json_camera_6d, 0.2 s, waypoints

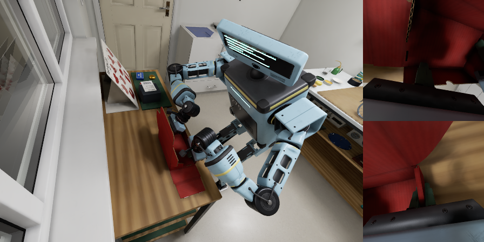R -91 73 921, -67 64 37, -35 -71 61, 9. L 42 171 834, -24 49 84, -28 -86 42, 0. Base. Camera 734, 16 -69 -71
{"right": {"position": [-0.091, 0.073, 0.921], "rotation": [-0.655, -0.283, -0.700, -0.346, -0.711, 0.612], "gripper": 0.009}, "left": {"position": [0.042, 0.171, 0.834], "rotation": [-0.927, 0.136, -0.348, -0.283, -0.864, 0.417], "gripper": 0.000}, "base": [0.000, 0.000, 0.000]}

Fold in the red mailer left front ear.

{"right": {"position": [-0.095, 0.077, 0.929], "rotation": [-0.633, -0.304, -0.712, -0.334, -0.723, 0.605], "gripper": 0.000}, "left": {"position": [0.028, 0.167, 0.801], "rotation": [-0.917, 0.112, -0.384, -0.281, -0.864, 0.418], "gripper": 0.000}, "base": [0.000, 0.000, 0.000]}
